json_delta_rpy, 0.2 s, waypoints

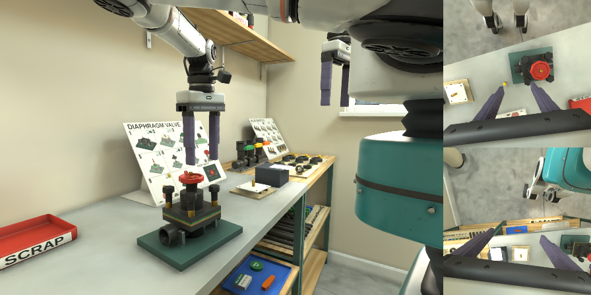R 321 -280 1150, 0 0 -100, 0 100 0, 128. L 496 97 1002, 1 -1 -100, -12 99 -1, 74. Base. Camera 11 480 1113, 73 -67 -13, -68 -73 0

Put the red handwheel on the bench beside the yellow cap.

{"right": {"position": {"x": 0.2, "y": -0.2, "z": -0.1}, "rotation": {"roll": -0.1, "pitch": 0.0, "yaw": 0.0}}, "left": {"position": {"x": -11.7, "y": 17.9, "z": 8.0}, "rotation": {"roll": 0.2, "pitch": 0.4, "yaw": 0.0}}, "base": {"forward": 0.1, "left": 0.0, "turn_left": 0.0}}
